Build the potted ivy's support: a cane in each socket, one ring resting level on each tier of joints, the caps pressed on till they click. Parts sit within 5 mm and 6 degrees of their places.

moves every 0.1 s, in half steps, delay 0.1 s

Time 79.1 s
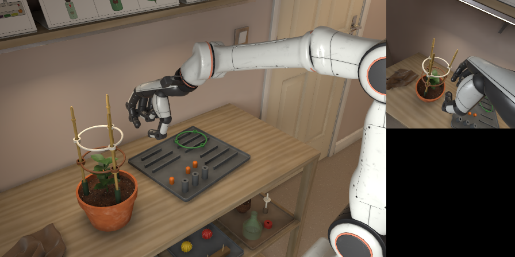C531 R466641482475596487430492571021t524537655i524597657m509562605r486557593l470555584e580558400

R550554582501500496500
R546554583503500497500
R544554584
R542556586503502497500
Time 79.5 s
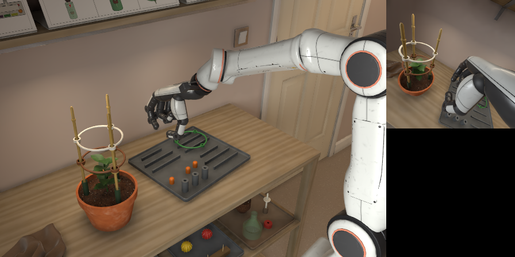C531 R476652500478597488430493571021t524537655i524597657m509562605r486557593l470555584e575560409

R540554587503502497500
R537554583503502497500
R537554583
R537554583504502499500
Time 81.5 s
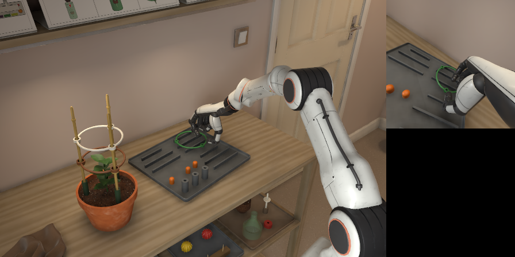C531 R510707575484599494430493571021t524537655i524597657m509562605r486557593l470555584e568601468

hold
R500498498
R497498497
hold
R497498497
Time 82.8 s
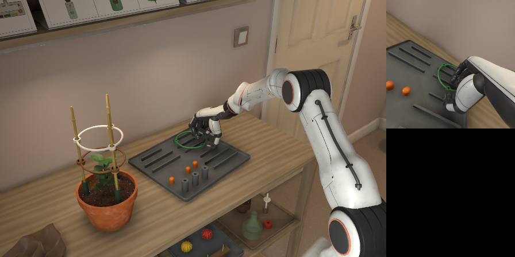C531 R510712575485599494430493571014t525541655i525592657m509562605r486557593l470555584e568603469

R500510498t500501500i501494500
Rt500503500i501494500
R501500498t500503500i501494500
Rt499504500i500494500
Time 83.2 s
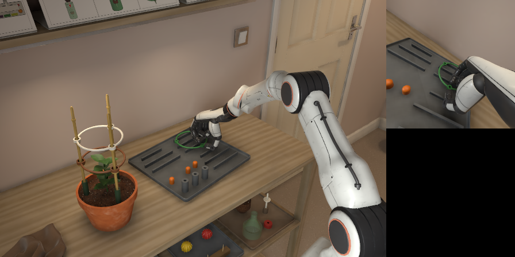C531 R510714575484599495430493571008t525544655i526585657m509562605r486557593l470555584e567604470

Rt499504500i500494500
R500498498t500504500i501494500
Rt501504499i501494499
Rt501504500i501494499
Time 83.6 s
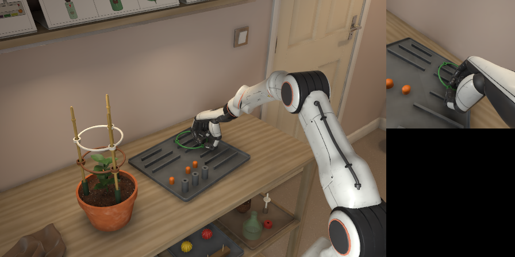C531 R510714575484599495430493571001t524548655i526579658m509562605r486557593l470555584e568604470

Rt500501499i500498499
R500494498t500505497i500495497m500500497r500500497l500500498
R500480498t501509495i501492495m500500495r500500496l501501496
R499460496r500500496
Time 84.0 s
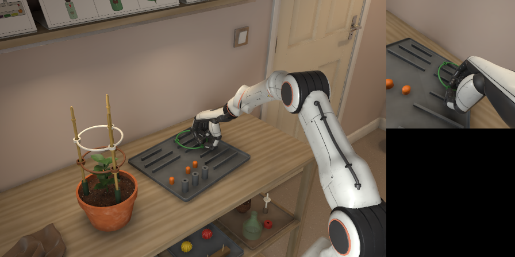C531 R510713575484599494430493571000t524548655i526578657m509562603r486557592l470556583e567604470

R495438489t500506497i501494496m500500495r500500496l501501496
R488422478i501495497m500500496r500500496l501501497
R478414460t500504498i501496497m500500496r500501496l501501497
R468416446t501505498i501495497m500500496r500501496l500501497
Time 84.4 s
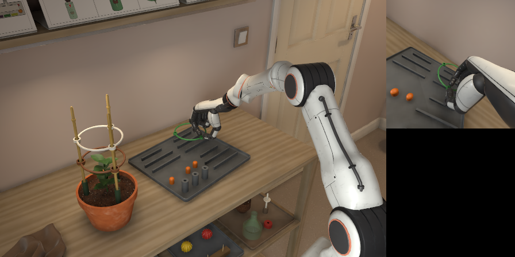C531 R508700572484599495430492571000t524548655i526578657m509562597r486557587l470557578e568597466

R460420438498500499500t501506497i501494496m500500496r500501496l500501497
R460420438t501507497i501493496m500500496r499501496l500501497
R459418436497500497500t501508497i502492496m500501496r499501496l500501497
R461420435t501509496i502491495r499501497
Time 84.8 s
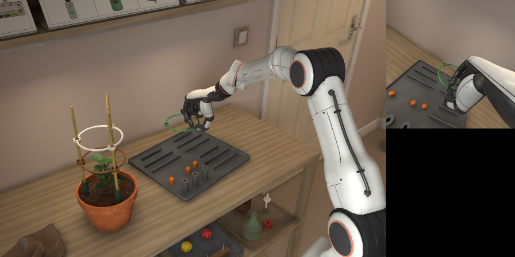C531 R499682559484599495430493571000t524548655i526578657m509562592r486559582l470558574e566583453

R459418434498500499500m500502498r500502498l500501498
R459418436498500499500t501510496i502490495
R462420437m500501499r500502499
R459418436496500499500
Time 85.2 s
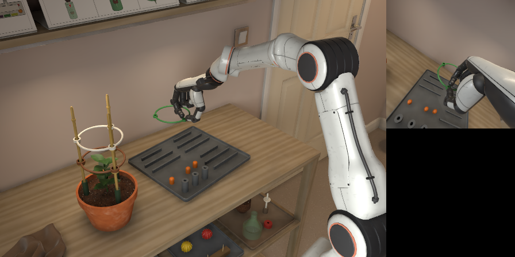C531 R491665546485599495431494572001t524549655i527578658m509564590r486560580l469560572e566573440

R459418436
R461420435498500499500
R461418435
R461420435497500497500
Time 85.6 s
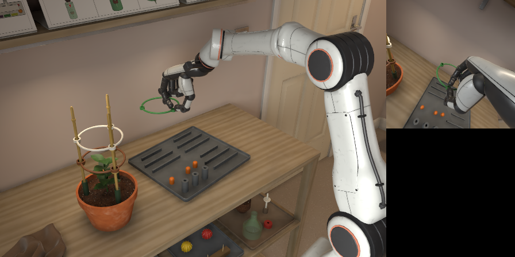C531 R482648532486599494431495573001t524549655i527578658m509564589r486561579l469560572e567567428

R460420438
R459418436
R459418436498500499500
R461422435
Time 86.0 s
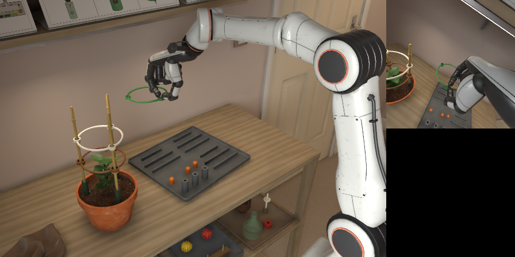C531 R473631518487599493432496573001t524549655i527578658m509564589r486561579l469560572e568563419

R459424434498500499500
R458428432
R455432429498500499500
R454436425
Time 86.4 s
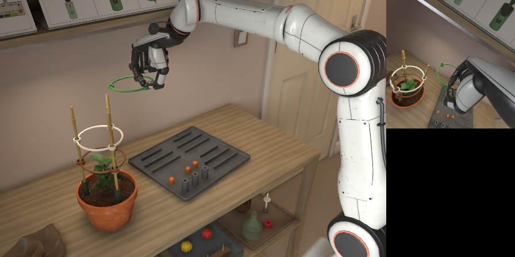C531 R464615504488599492432498574001t524549655i527578658m509564589r486561579l469560572e568562413

R453448419498500499500
R450462414
R449484410i501489493
R449502412498500500500
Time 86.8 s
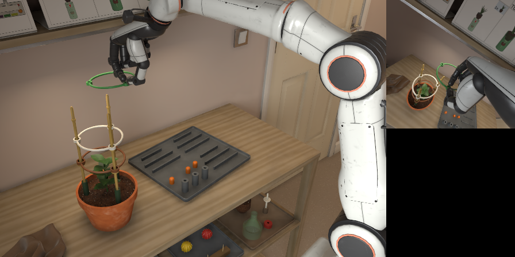C531 R452605486489599491433499574001t524549655i527578658m509564589r486561579l469560572e567561409

R458518424
R469526442498500500500
R485530467
R497526488
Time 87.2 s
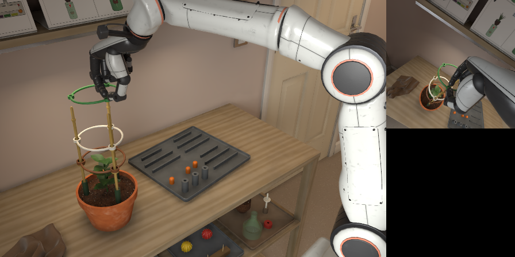C531 R444610471489599491433500574001t524549655i526578658m509564589r486561579l469560572e566561406

R504514499
Rt501507497i502492495
Rt501504499i501494497
hold
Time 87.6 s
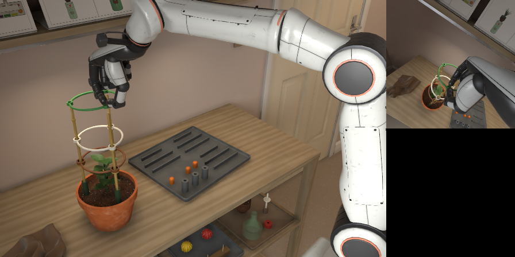C531 R443613470489599490433500574001t524549655i526578658m509564589r486561579l469560572e566561405

Rm500500501r499500501l500499501
Rt500505498
R504498501
R507498502
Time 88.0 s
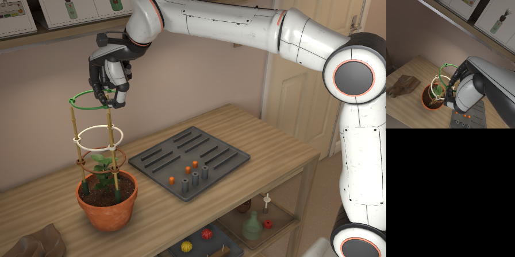C531 R443613471489599490433500574001t525548655i526577658m509564590r485561580l468559573e566561405

hold
hold
hold
R502500500502494500500
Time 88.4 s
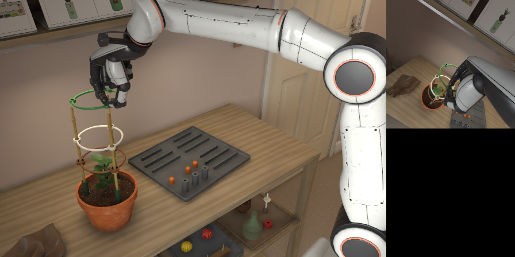C531 R444613471489599490433500574001t524548655i526577658m509564590r485561580l468559573e566561405

R502504500502490501500
R504506499501490504500i501494497l501500500
R504506499503490503500t500506497i501493496
Rt501507497r500501499
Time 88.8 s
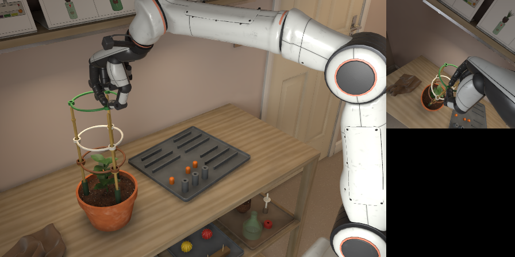C531 R444614471489599491428498570001t524548655i526577658m509564590r485561580l469559573e567561405

Rt501508496i502492495m500500499
Rt501507497l501501499
Rt500505498i501495497
R504498499l501500500
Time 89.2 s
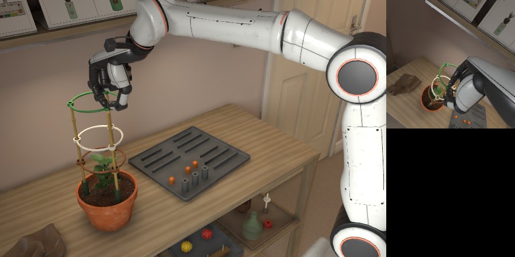C531 R444615471489599492427497568001t525548655i526577658m509564589r485561580l469559572e568560405

R504502499m500500501
R503508497500498502500r500499500
R503512497503498503500
R506514499503500503500
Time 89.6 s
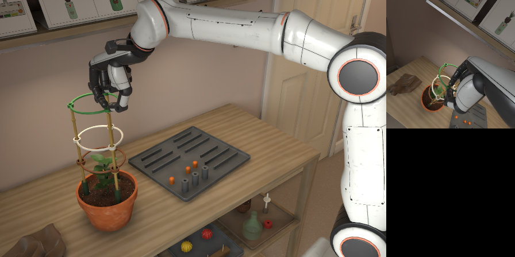C531 R444616471488599492427497568001t524548655i526578658m509564590r486561580l469559572e568560405

R506514499503500505500
R504518499503500505500
R504518499503502503500
R504518499502502501500
